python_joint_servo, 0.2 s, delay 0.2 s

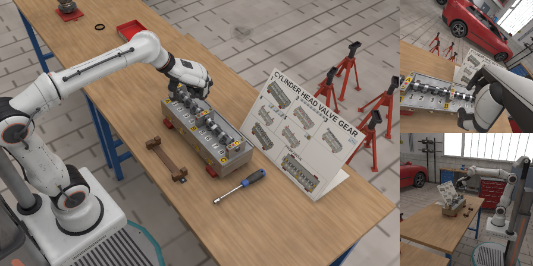R joints 2 -15 105 -34 66 10, 547 -52 273, 0 0 -100, 91 -42 0, 37, tips 22 26 166, 22 107 167, 9 61 105, -14 57 94, -30 56 84. Torso joints 377. Base. Camera -43 -783 1178, 43 49 -76, 75 -66 0
arm.servo_j([0.042, -0.261, 1.839, -0.597, 1.144, 0.172])
arm.gripper.move(0.037)
arm.move_thumb(0.022, 0.026, 0.166)
arm.move_index(0.022, 0.107, 0.167)
arm.move_middle(0.009, 0.061, 0.105)
arm.move_ring(-0.014, 0.057, 0.094)
arm.move_little(-0.030, 0.056, 0.084)
torso.move(0.377)
base.move(0.000, 0.000, 0.000)

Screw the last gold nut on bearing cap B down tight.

finish()
